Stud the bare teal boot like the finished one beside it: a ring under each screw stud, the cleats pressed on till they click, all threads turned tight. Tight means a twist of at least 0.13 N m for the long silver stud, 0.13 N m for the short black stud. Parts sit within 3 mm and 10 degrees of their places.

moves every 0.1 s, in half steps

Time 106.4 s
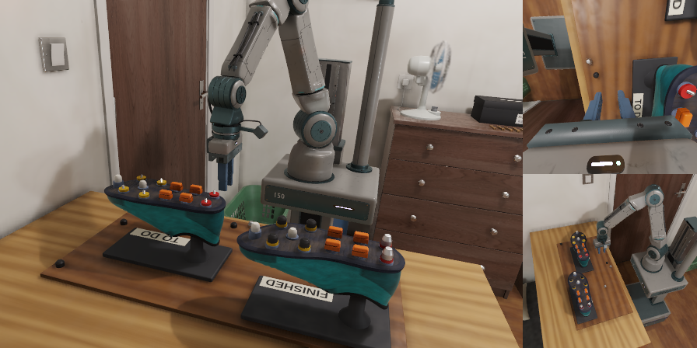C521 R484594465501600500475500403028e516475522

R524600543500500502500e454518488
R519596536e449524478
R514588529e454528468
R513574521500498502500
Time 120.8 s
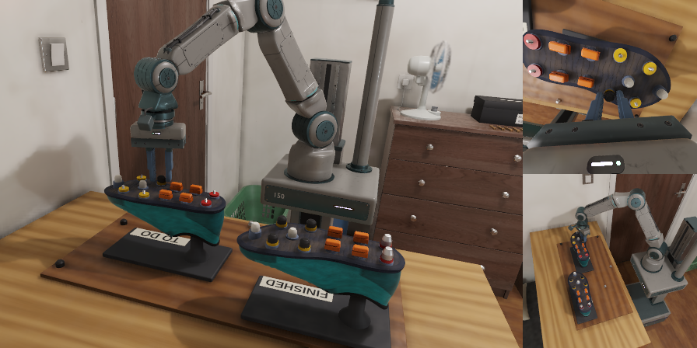C521 R448582447500600500402500482024e499486509

R500500500500380500500e475508523
R500500500500380500500
R500500502500378498500
R502500500500378498500
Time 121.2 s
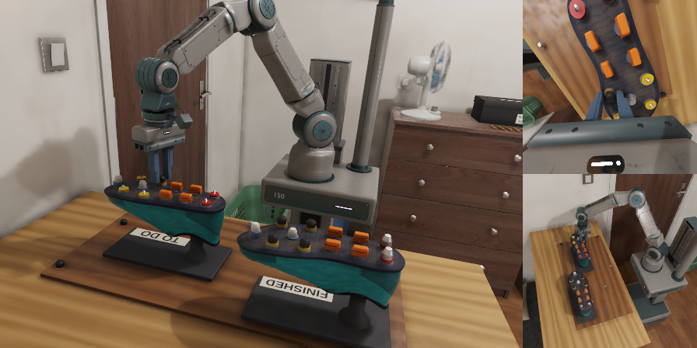C521 R448582447500600500453500412024e493487514

R500500500500380500500
R500500500500380500500
R500500500500386498500e469518526
R500500500500414498500
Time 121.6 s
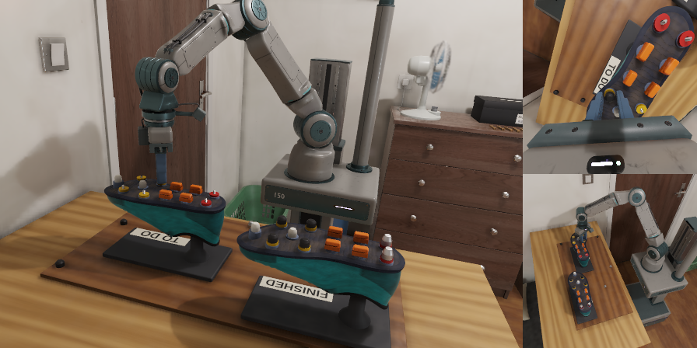C521 R448582447500600500539500408024e488490519

R498500500500446500476
R502500500500472500500
R500500500
hold
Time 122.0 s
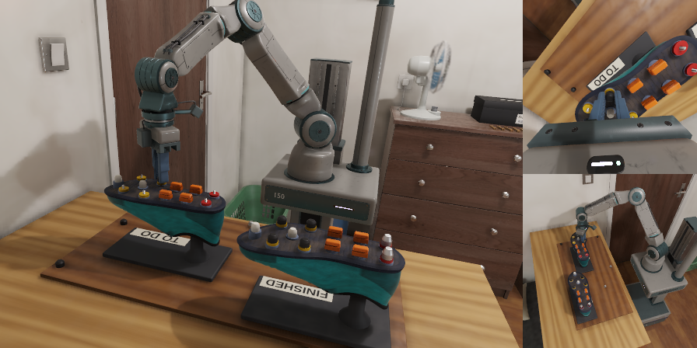C521 R448582447500600500561500421016e486492520

hold
hold
R500500500500550500500
R500500500500600500500
R500500500500620502500
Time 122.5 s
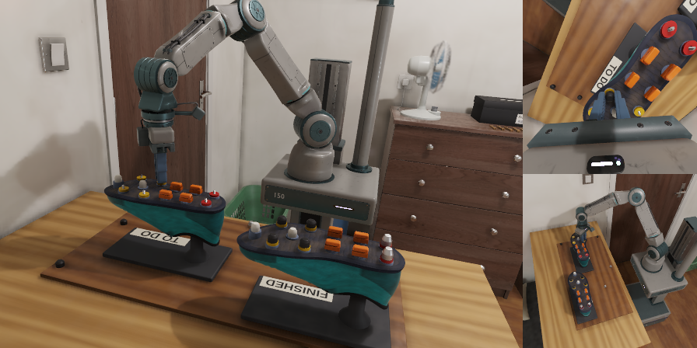C521 R448582447500600500529500404016e488490518

R500500500500620502500
R500500500500620502500
R500500500500620502500
R500500500500620502500
